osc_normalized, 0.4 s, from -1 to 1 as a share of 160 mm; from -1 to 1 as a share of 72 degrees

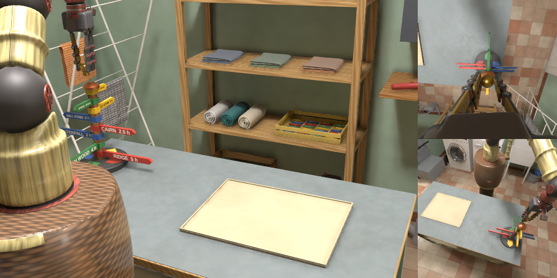R 784 197 1203, 0 -1 -100, 17 98 -1, 31. Base. Camera -776 -513 1619, 90 17 -39, 17 -99 -4

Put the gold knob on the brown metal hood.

[0.018, 0.000, -0.008, 0.000, 0.000, 0.000, 0.61, 0.000, 0.000, 0.000]
